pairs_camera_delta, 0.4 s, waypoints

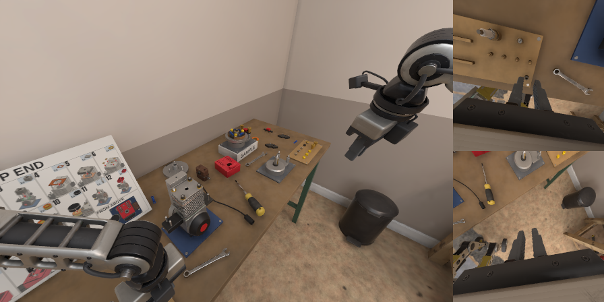R 300 3 401, 6 63 77, 87 -42 27, 15. L -138 320 380, 0 83 55, 68 -40 61, 21. Base. Camera 542, 0 -83 -55

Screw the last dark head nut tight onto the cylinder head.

R: position x=+0 y=+0 z=+1 | L: position x=-2 y=+14 z=+3 rotation rx=+0.1 ry=+0.0 rz=-0.2 | base forward=+0 left=+0 turn_left=+0.0
